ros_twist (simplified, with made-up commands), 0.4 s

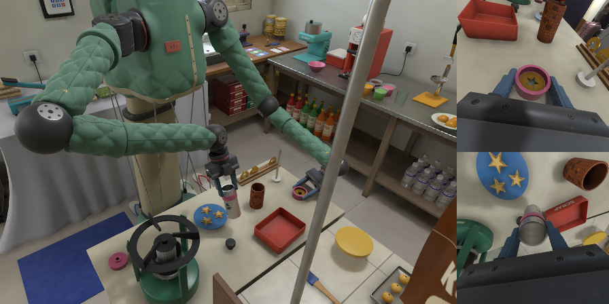R 603 -187 184, 32 0 -95, 27 96 9, 50. L 725 151 20, -35 -84 -40, -92 39 0, 62. Camera 1150 -812 956, -53 61 -59, 74 67 2

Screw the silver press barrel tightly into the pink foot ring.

right_twist: {linear: {x: 0.121, y: 0.243, z: 0.010}, angular: {x: -0.15, y: -0.17, z: 0.53}}
right_gripper: {position: 0.042}
left_twist: {linear: {x: 0.000, y: 0.001, z: 0.000}, angular: {x: 0.00, y: 0.00, z: 0.00}}
left_gripper: {position: 0.053}
